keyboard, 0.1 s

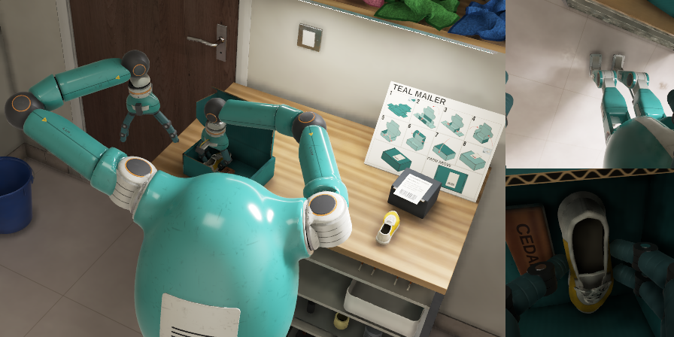R -46 1341 1629, -2 98 21, -83 -13 54, 33, tips 0 -25 145, 12 24 147, -12 27 146. L -225 1149 1491, 11 99 0, 98 -11 -17, 126, tips 0 75 145, 12 -74 147, -12 -74 147. Base. Camera 2261, 4 64 77, 100 -6 0

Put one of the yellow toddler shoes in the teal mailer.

R> r13 s1 z6 thumb 0 -2 0 index 0 2 0 middle 0 2 0
